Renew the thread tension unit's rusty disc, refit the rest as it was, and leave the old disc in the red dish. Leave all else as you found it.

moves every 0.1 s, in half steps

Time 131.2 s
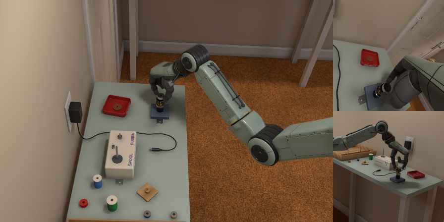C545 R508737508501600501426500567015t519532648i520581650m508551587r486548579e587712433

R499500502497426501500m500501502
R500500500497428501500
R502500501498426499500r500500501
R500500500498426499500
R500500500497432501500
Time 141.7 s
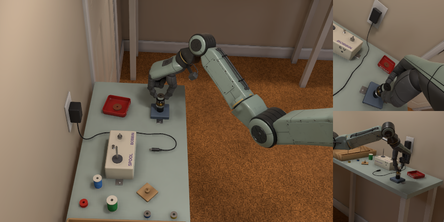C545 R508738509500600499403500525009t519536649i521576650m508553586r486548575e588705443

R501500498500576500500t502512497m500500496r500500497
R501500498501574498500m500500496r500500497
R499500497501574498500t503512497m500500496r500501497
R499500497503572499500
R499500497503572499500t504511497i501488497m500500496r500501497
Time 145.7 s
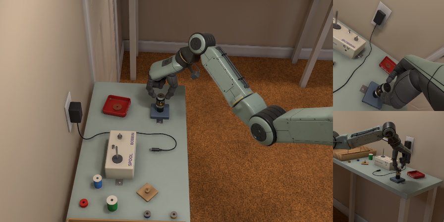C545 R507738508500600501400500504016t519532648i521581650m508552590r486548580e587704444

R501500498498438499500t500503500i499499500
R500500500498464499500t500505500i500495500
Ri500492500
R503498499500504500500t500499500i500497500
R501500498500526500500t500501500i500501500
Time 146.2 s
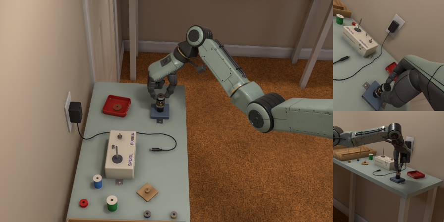C545 R508738508500600501401500484012t519534649i520578650m508552590r486548580e585697450

R500500500498554499500t501505499i501496499m500500499r500500499
R501500498500570500500t501511498i501491498m500499496r500500496
R501500498500576500500t501512497i501488497
R500500500500576500500m500500496r500500496
R498500499502574501500t502512497i502488497m500500496r500500497
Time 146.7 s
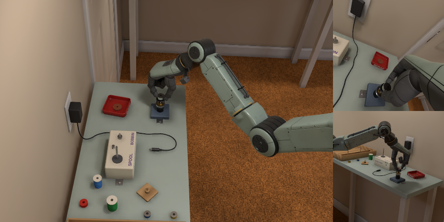C545 R508738508500600499413500549008t519537648i521575650m508552585r486549575e588709438

R500500500503572499500m500500496r500500497
R500500500501572498500m500500496r500501497
R498500499501572498500t503512497m500500496r500501497
R498500499501574498500
R500500500501574498500m500500497r500501497
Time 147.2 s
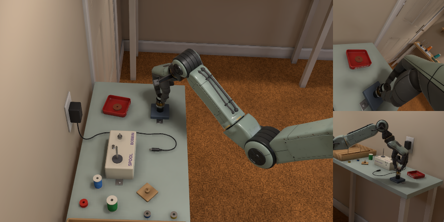C545 R508738508499600499464500593008t519537648i521575650m508552579r486550571e584712429

R498500499501574498500
R498500499501576498500i501489497m500501498r500501498
R498500499501578498500
R498500499501574498500m500502498r500501499
R500500500501568498500
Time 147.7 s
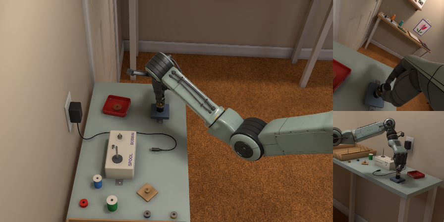C545 R508738508499600500533500594009t519537648i521575650m508554576r486551568e571703429

R500500500499566497500
R500500500499558497500t502507498i501494498
R500500500499540497500t500501500i500499500m500499501
R498500499499512497500t500499500i500501500
R498500499498476499500
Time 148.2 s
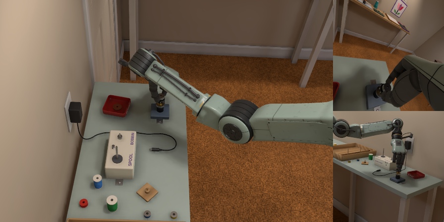C545 R507738508500600500561500579011t518535649i521577650m508553576r486551568e562690433

R501500498500450500500t501499500i500501500
R503500499500442500500
R500500500500436500500t500497500i500503500
R500500500500428500500
R502500501500424500500r500499501
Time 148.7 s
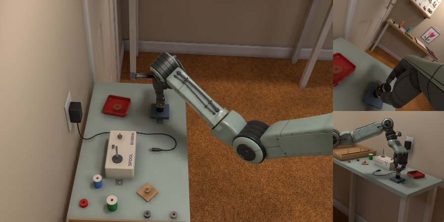C545 R507738508501600500512500599015t519533649i521580650m508553576r486551568e574705428

R502500501499424502500m500499506r500498505
R502500501499426502500t501499500m500500507r500497508
R500500500499426502500m500500507r500498508
R500500500499428502500m499501505r500499506
R500502500499428502500m499501504r500500504
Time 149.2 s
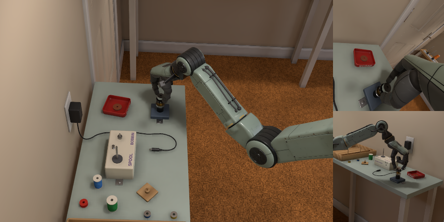C545 R508738508501600500439500579017t519531649i521581650m508553585r486548578e585712430

R500502500499428502500m500500503
R499500502497428501500m500500502
R499500502497426501500m500500502
R502500501497424501500m500500502
R502500501498424499500
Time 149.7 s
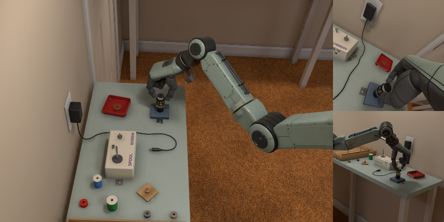C545 R508738508500600501402500521017t519531649i521581650m508553589r486548579e588707440

R500498500498424499500
R500498500497434501500t500503500i500497500
R502498501497458501500t500505500i500495500
R500500500498482499500t500505500i500495500
R500500500498500499500t500504500i500495500
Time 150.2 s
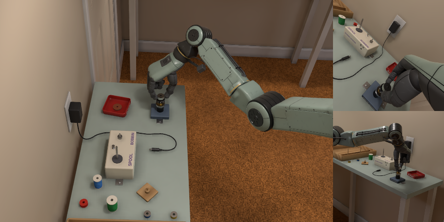C545 R508738508500600500402500480011t520535649i521577650m508553589r486548579e585696451

R500500500500520500500t500501499i500498499
R500500500500550500500t501506498i501493498m500500498r500500499
R501500498500570500500t501511497i502489497m500500496r500500496
R501500498500576500500t501512497i502488497
R501500498500576500500m500500496r500500496
